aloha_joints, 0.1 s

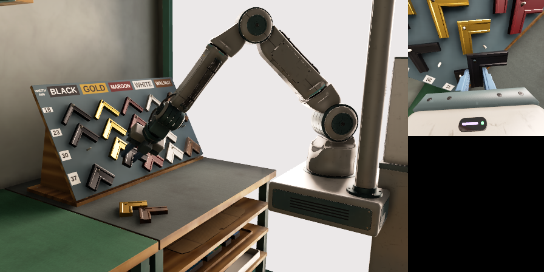R joints -41 38 -1 106 -101 28 -6, 612 329 129, 75 2 -66, -44 -72 -53, 29. Torso joints 510. Camera -277 1203 449, 55 -81 -20, -82 -57 1
[-0.709, 0.667, -0.012, 1.842, -1.754, 0.487, -0.097, 0.26, 0.510]

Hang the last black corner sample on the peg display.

[-0.788, 0.781, -0.009, 1.659, -1.763, 0.613, -0.075, 0.00, 0.510]
